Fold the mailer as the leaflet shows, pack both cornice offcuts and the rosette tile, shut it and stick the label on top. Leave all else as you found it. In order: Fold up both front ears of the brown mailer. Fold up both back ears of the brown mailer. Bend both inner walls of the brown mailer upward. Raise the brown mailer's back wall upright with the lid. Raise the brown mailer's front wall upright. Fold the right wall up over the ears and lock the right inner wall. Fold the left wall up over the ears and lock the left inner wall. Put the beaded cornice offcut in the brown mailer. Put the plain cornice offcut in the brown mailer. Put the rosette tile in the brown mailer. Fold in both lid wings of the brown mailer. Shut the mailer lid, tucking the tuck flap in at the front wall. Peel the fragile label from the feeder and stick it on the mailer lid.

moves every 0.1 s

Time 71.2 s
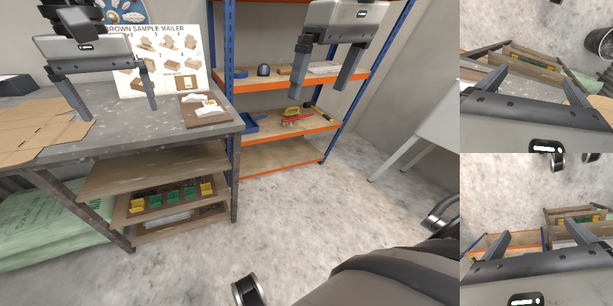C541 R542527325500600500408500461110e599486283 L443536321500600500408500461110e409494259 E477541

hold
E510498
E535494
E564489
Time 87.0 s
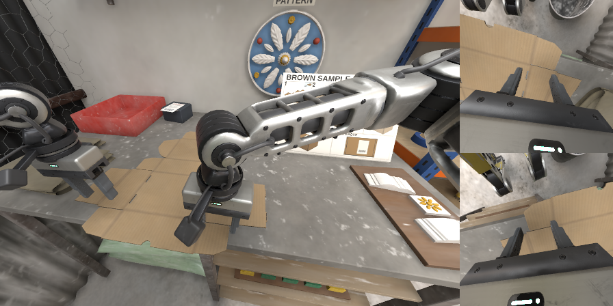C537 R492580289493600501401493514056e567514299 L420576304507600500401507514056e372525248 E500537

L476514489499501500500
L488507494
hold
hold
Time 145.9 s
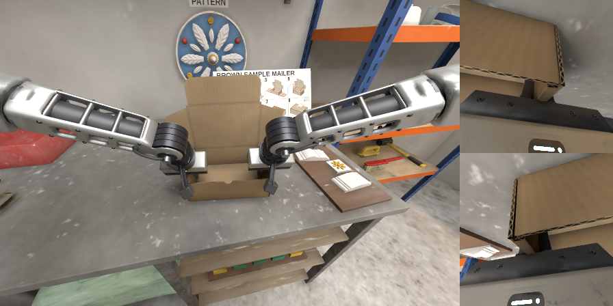C537 R525587337500589546400503496009e586507291 L469589335500589545400502496009e408509290 E500537

hold
hold
R499499500
hold
hold
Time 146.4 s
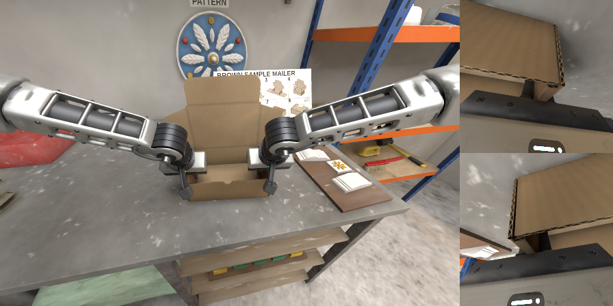C537 R524587337500589546400503496009e586507291 L469589335500589545400502496009e408509289 E500537

R499506499501500502495 L499502500501500501490
R499511498501500503500 L499504499502499502500
R499509498
R499504498500500501521 L500503500501499500521
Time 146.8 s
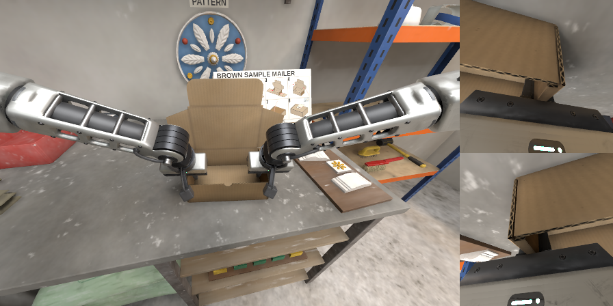C537 R524589337498588547400500496014e587509291 L469590334498589546400500496010e409509290 E500537

R499502499500500500500 L501502500
R500499498499500499511 L501499499501500500516
R500482493495500499500 L500482493496500500500
R502463487490500499520 L497463487491499500520
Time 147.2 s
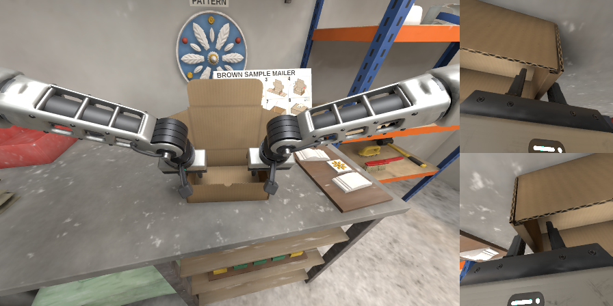C537 R524584335498591542400500495055e587507290 L469584332498591542400500495055e408507289 E500537

R507454484486500499500 L492452484486499500500
R514456485483501499512 L487453485483500499480
R525462489481503500500 L480458488482498498500
R535470491481507501500 L474463490483494497500
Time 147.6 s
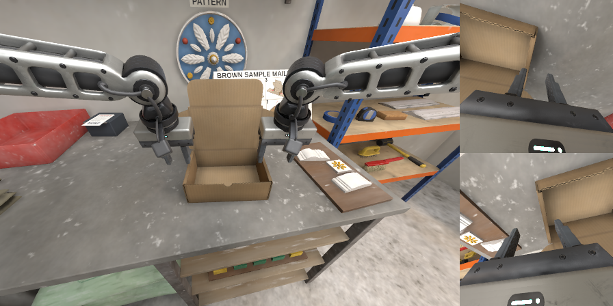C537 R532566329499598519400499499072e593501284 L463565327500598519400501493040e402501282 E500537

R544484495483515501500 L475471494487483493500
R548496501487523501500e518504488 L477478498492472489500e482499482
R544503509491528501500e513504491 L477482501494466488500e481500481
R537504516495531501500e507504496 L477481502495465488500e482502481
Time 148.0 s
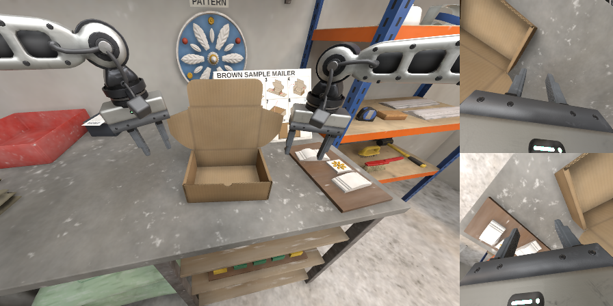C537 R550564331499600501406499533072e600502279 L452555326510599509413513453040e394500274 E500537

R531505523497534500500 L479482504495465488500e484503483
R528506527499536499500 L482483507494465488500e487503487
R527506530500536499500 L486484513492467487500e494502494
R526506532501536500500 L490484519489468486500
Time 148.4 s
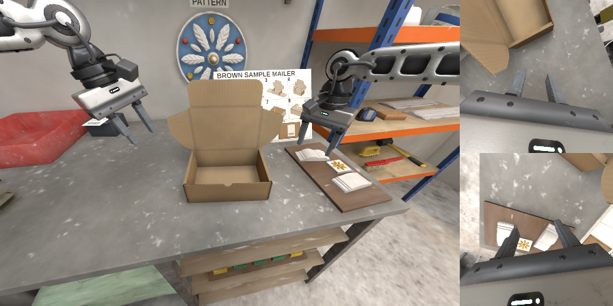C537 R563566343500600500435500576072e599504280 L445548330525597507450519416040e389501269 E500537

R526507533501536500500 L496486526487470485500
R525506533500536500500 L502487532486471484500
R524506532500535499500 L505489536485471483500
R522505529501531499500 L507490535486473484500
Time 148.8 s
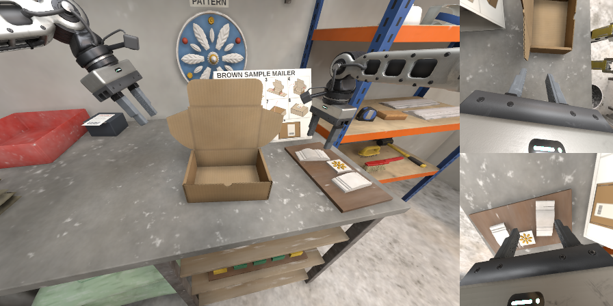C537 R573569356500600500482500598072e594508286 L446542344545589502495505400040e393503275 E500537

R515503518501520500500 L505494523491483490500
R507501508501509500500
R502500502
hold
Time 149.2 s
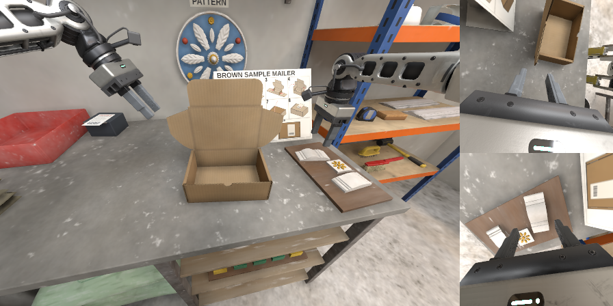C537 R576570360500600500496500600072e591510289 L447541347550586502505500400040e397504279 E500537

R500500500500500500500
hold
R500503500500500500496
R500520501
R500538501
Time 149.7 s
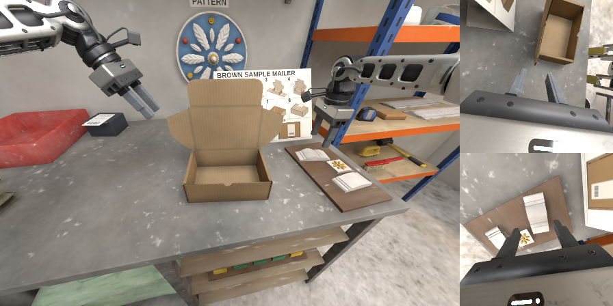C537 R576573360500600500496500600068e591512290 L447541347550587502504500400040e396504279 E500537

R500543501499501500500
R500537501
R500524500
R500512500501500500477
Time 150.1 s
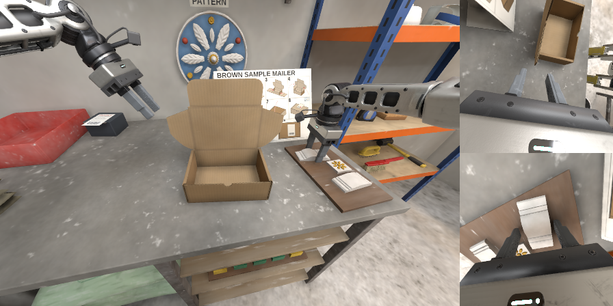C537 R576588360500600499497501600068e591519291 L447541347550587502504500400040e396504279 E500537

hold
R500501500
hold
R499498499
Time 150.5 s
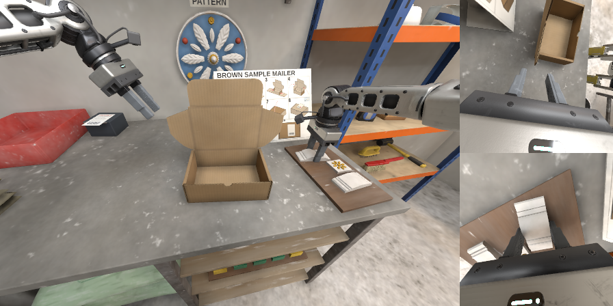C537 R576589360500600500497500600049e591519291 L447541347550587502504500400040e396504279 E500537

R496480495500498500493
R493462491500495500504
R487462484500482500500
R482476477499468500500
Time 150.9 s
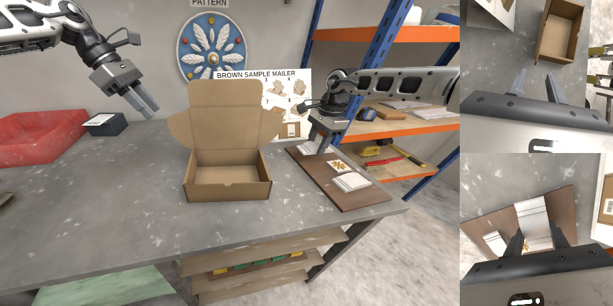C537 R572576355500600500478500598049e594513288 L447541347550587502504500400040e396504279 E500537

R478484471499461500500
R474484468500460500500
R473484466500460500500
R473485466499460500500
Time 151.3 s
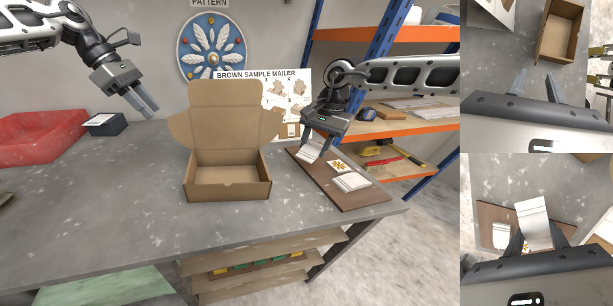C537 R561570341501600500427500568049e600508282 L447541347550587502504500400040e396504279 E500537

R473486468499460500500
R471487471499461501500e501492496
R464489477499468501500
R457493484500476500500
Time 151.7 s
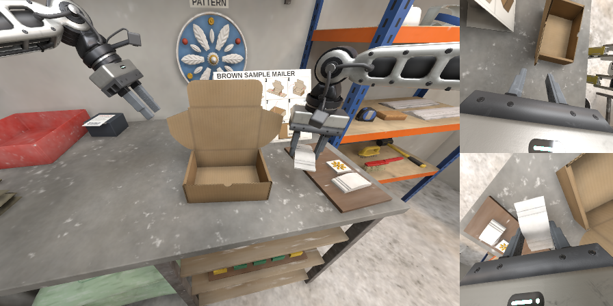C537 R547565330500600500403500523049e600506280 L447542347550587502504500400040e396504279 E500537

R450498492500485500500
R446501500500492500500
R445503504499495500500e457495523
R445503505500495500500e455496520
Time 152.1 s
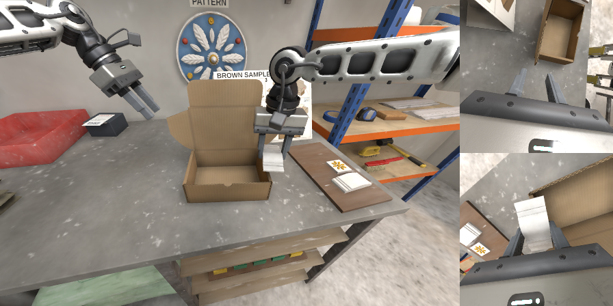C537 R524565330501600499401501510049e586503289 L447542347550587502504500400040e396504279 E500537

R444503505500494501500e455500518
R444503504500494501500e453502516
R445502504500495500500
R445503504501495500500
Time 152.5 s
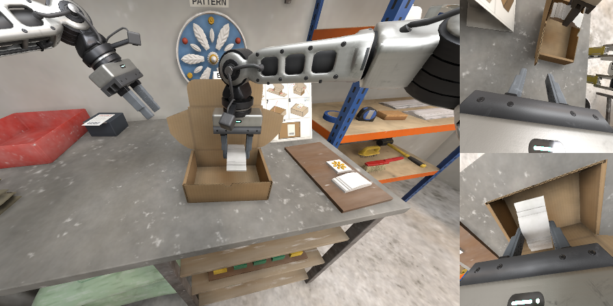C537 R500566332501600499400501502049e565504296 L447541347550587502504500400040e396504279 E500537

R445503505501494501500
R448503505501495501500
R468501503500497500500
R489500501
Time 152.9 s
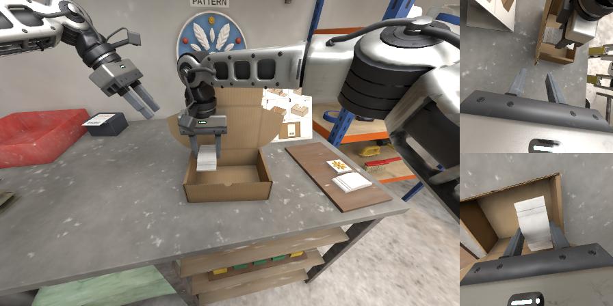C537 R483567333501600499400501496049e546508298 L447541347550587502504500400040e397504279 E500537

hold
R501500500
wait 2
R501499500
hold
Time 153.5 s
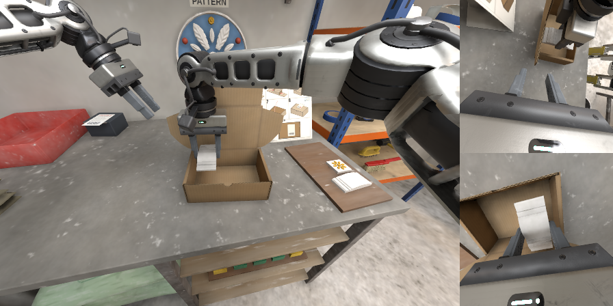C537 R483567333500600500400500496049e546508298 L447541347550587502504500400040e396504279 E500537

hold
hold
R500519500
R500539500501500501500
R501548500
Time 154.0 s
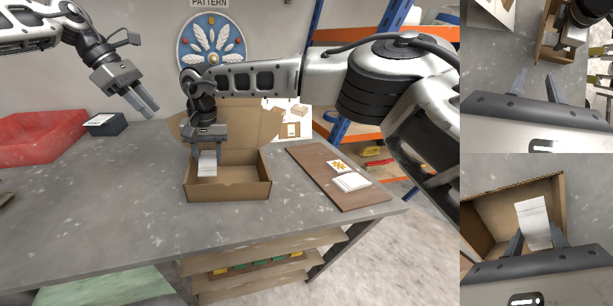C537 R483575333500600500400500495049e546512299 L447541347550587502504500400040e396504279 E500537

R501544500e499518505
R500531500
R499517499
R500509500
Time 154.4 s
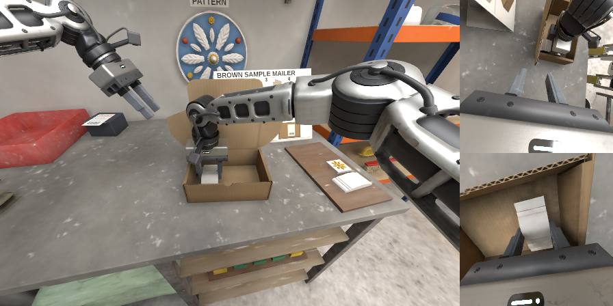C537 R483589333499600500400500496049e546517301 L447541347550587502504500400040e396504279 E500537

R500507500500500500510
R500505500500500500509
hold
hold
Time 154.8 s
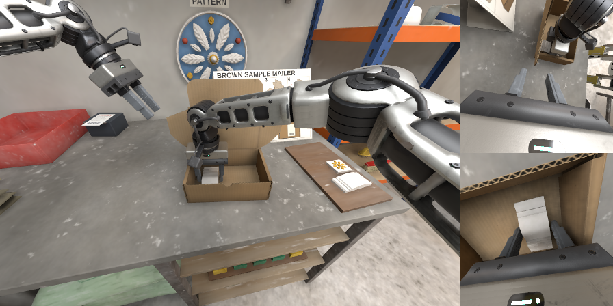C537 R483591333500600500400500496058e546519301 L447541347550587502504500400040e396504279 E500537

R500496500
R500476500
R500456500
R502447500
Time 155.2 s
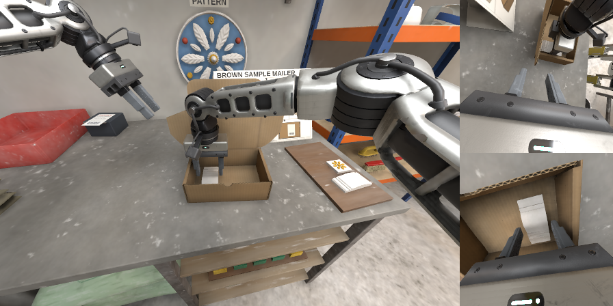C537 R483582333499600501400499496058e546514300 L447541347550587502504500400040e396504279 E500537

R506450499500500500514
R520461498500502500500
R536474497500504500500e534480494
R547487497500505500500e543485493
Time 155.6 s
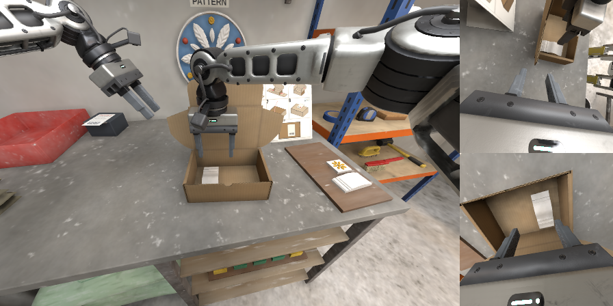C537 R491565332499600501400499498072e555505297 L447541347550587502504500400040e396504279 E500537

R551496496499506500500e546491492
R551501496499506499500
R551501496500506499500
R551500496500506500500
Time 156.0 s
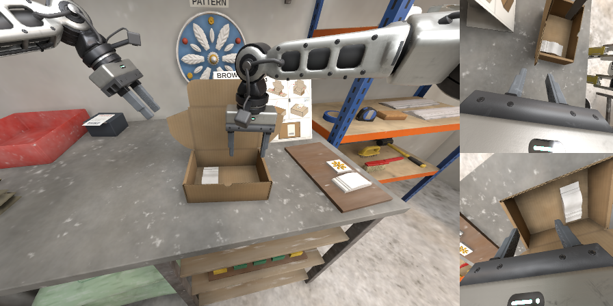C537 R513564330500600501400500507072e575502293 L447542347550587502504500400040e396504279 E500537

R552500496499506500500
R552500496499505500500
R551500496500505499500e537502479
R551501496500506499500e535502477
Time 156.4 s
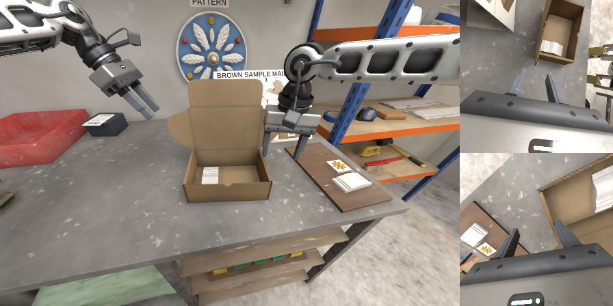C537 R535564329499600501401499515072e593504285 L447542347550587502504500400040e396504279 E500537

R551502497500508500500e533505476
R548503497499516500500
R545504497499526500500
R543505497500533499500
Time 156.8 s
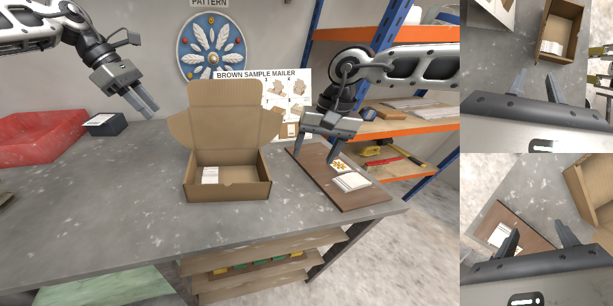C537 R556565327499600500408499538072e606506275 L447541347550587502504500400040e396504279 E500537

R543506497500536499500
R543507497500537500500
R543508498500537500500e517507479
R541507498500536500500e514506481
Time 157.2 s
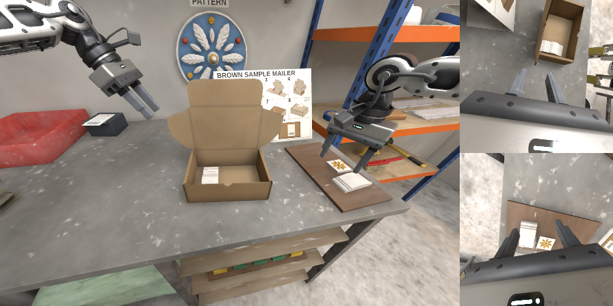C537 R575568326499600500441499581072e615510266 L447541347550587502504500400040e396504279 E500537

R536506498500532500500e512506483
R524504498500521500500
R511502499500509500500
R503500500500503499500
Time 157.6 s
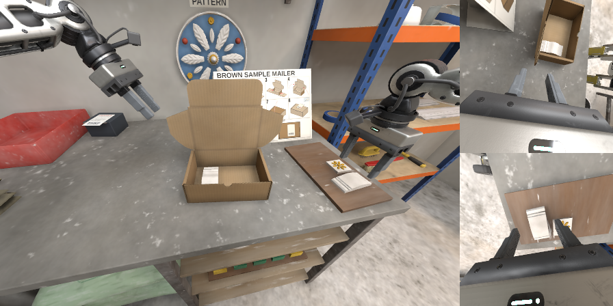C537 R585570325499600501470499595072e618512261 L447541347550587502504500400040e396504279 E500537

hold
hold
hold
R500520500499500500496
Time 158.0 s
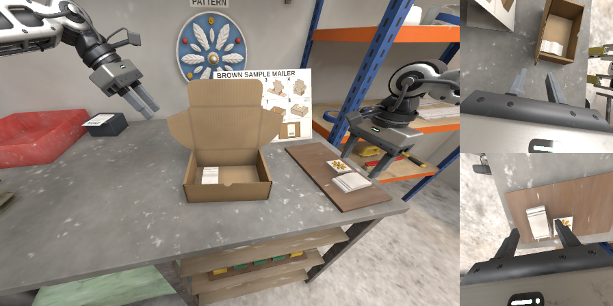C537 R586570325500600501471499596072e618512261 L447542347550587502504500400040e396504279 E500537

R500539500
R500544500e503519504
R500536500
R500523500
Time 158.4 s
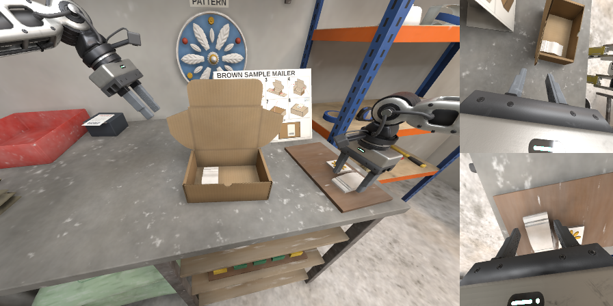C537 R585586325500600500471500596068e619519263 L447542347550587502504500400040e396504279 E500537

R500512500500499500477
hold
R500502500500500500500
hold
R499499500500500500493
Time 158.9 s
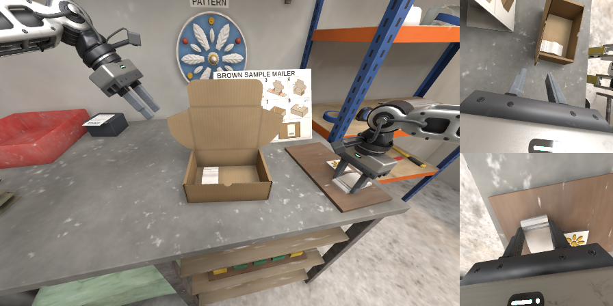C537 R586589325500600500470500596049e619520263 L447542347550587502504500400040e396504279 E500537

R495483500500500500504
R489464501500501500500
R475461502500504500500
R462469502500507500500
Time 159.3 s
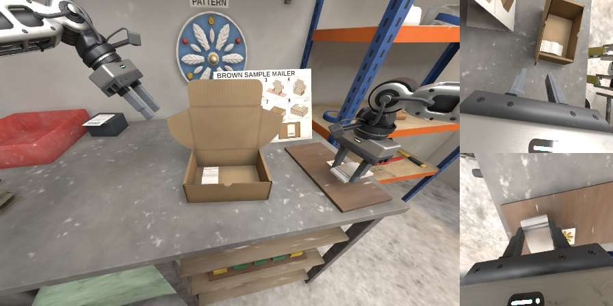C537 R578576326500600500474500597049e617516264 L447541347550587502504500400040e396504279 E500537

R455476503500508500500e481480520
R453479503500508500500
R453481503500508500500
R452483502500508500500
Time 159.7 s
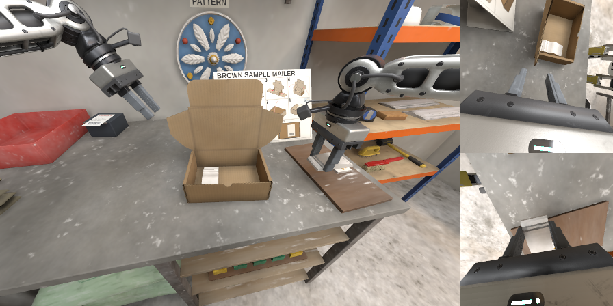C537 R558567327500600500486500599049e608508273 L447542347550587502504500400040e396504279 E500537

R451488501500507501500
R450493501500504501500e470487521
R450498500500502500500e467488521
R449501499500501500500e465491521
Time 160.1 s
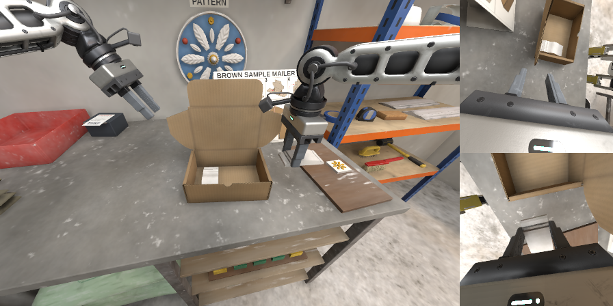C537 R536565327500600499492501600049e595503283 L447542347550587502504500400040e396504279 E500537

R449503499500501501500e464495520
R450503500
R449503499501501500500
R449503499500502500500
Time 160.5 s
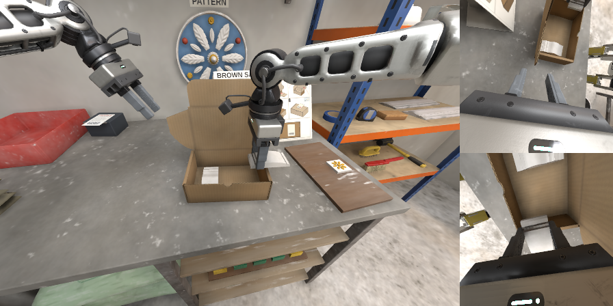C537 R514566327500600500494500600049e579501291 L447541347550587502504500400040e396504279 E500537

R449503499
R453503499
R471502499
R490500500
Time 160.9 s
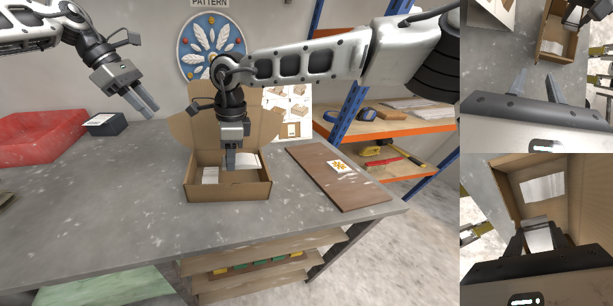C537 R499567326500600499494501600049e563502295 L447542347550587502504500400040e397504279 E500537

hold
R501500500
R500504500
R501520501501501500500e498504502
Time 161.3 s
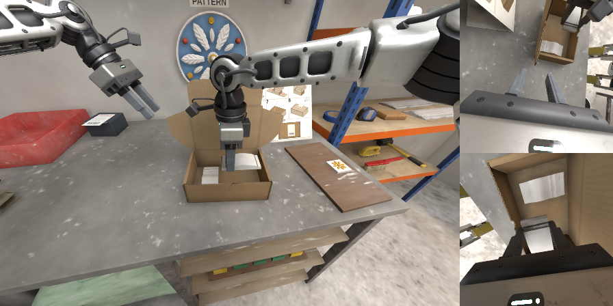C537 R499569327499600500495500600049e563502296 L447541347550587502504500400040e396504279 E500537

R501537501
R501546501
R501544501
R501531500
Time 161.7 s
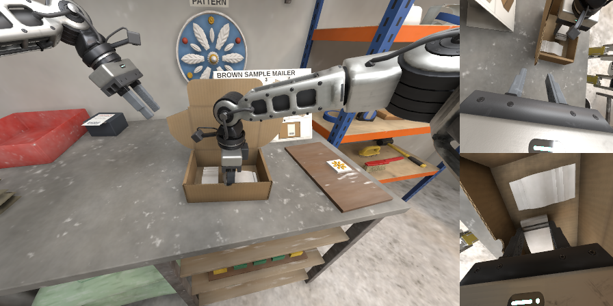C537 R499587327500600500495500600049e562509298 L447541347550587502504500400040e396504279 E500537

R501516500501500499500
R500509500
R500508500500500500510
R500505500499500500509
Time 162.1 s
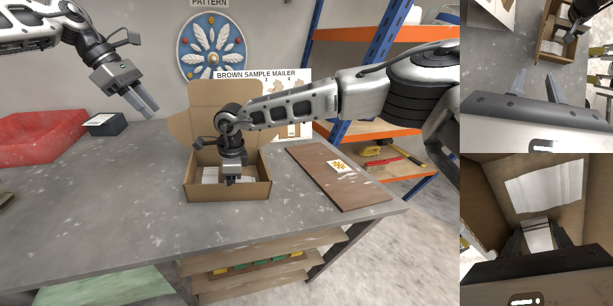C537 R499591327500600500495500600058e562512299 L447541347550587502504500400040e396504279 E500537

hold
hold
R500496500
R500477500
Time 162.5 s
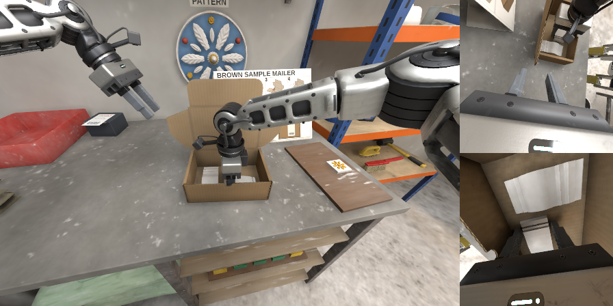C537 R499590327500600500495500600058e561512299 L447541347550587502504500400040e396504279 E500537

R500456500
R502446500
R507448500500500500519e509475489
R524461500e522479487
